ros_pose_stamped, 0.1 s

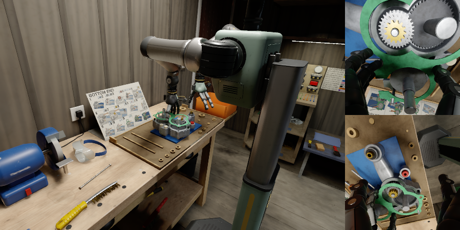R 366 -206 202, -2 0 -100, -97 25 2, 126, tips 0 -75 145, 23 103 129, 0 74 147, -23 103 129. L 483 -85 126, -1 -2 -100, -26 96 -1, 93, tips 0 64 144, 23 -59 147, 0 -46 147, -23 -59 146. Base. Camera -198 833 632, 54 -74 -40, -80 -60 4
right_pose: {position: {x: 0.3663, y: -0.2065, z: 0.2016}, orientation: {x: 0.611, y: -0.792, z: -0.006, w: 0.007}}
right_gripper: {position: 0.1261}
right_thumb: {thumb_x: 0.0000, thumb_y: -0.0750, thumb_z: 0.1450}
right_index: {index_x: 0.0230, index_y: 0.1027, index_z: 0.1288}
right_middle: {middle_x: 0.0000, middle_y: 0.0744, middle_z: 0.1469}
right_ring: {ring_x: -0.0230, ring_y: 0.1027, ring_z: 0.1288}
left_pose: {position: {x: 0.4828, y: -0.0854, z: 0.1260}, orientation: {x: 0.133, y: -0.991, z: 0.008, w: 0.004}}
left_gripper: {position: 0.0930}
left_thumb: {thumb_x: 0.0000, thumb_y: 0.0644, thumb_z: 0.1445}
left_index: {index_x: 0.0230, index_y: -0.0588, index_z: 0.1466}
left_middle: {middle_x: 0.0000, middle_y: -0.0464, middle_z: 0.1471}
left_ring: {ring_x: -0.0230, ring_y: -0.0587, ring_z: 0.1463}
base: {forward: 0.0000, left: 0.0000, turn_left: 0.000}

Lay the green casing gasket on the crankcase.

right_pose: {position: {x: 0.3662, y: -0.2066, z: 0.2016}, orientation: {x: 0.611, y: -0.792, z: -0.005, w: 0.007}}
right_thumb: {thumb_x: 0.0000, thumb_y: -0.0751, thumb_z: 0.1453}
right_index: {index_x: 0.0230, index_y: 0.1028, index_z: 0.1287}
right_middle: {middle_x: 0.0000, middle_y: 0.0737, middle_z: 0.1471}
right_ring: {ring_x: -0.0230, ring_y: 0.1028, ring_z: 0.1288}
left_pose: {position: {x: 0.4833, y: -0.0858, z: 0.1211}, orientation: {x: 0.133, y: -0.991, z: 0.008, w: 0.004}}
left_gripper: {position: 0.0783}
left_thumb: {thumb_x: 0.0000, thumb_y: 0.0494, thumb_z: 0.1465}
left_index: {index_x: 0.0230, index_y: -0.0493, index_z: 0.1476}
left_middle: {middle_x: 0.0000, middle_y: -0.0443, middle_z: 0.1461}
left_ring: {ring_x: -0.0230, ring_y: -0.0480, ring_z: 0.1473}
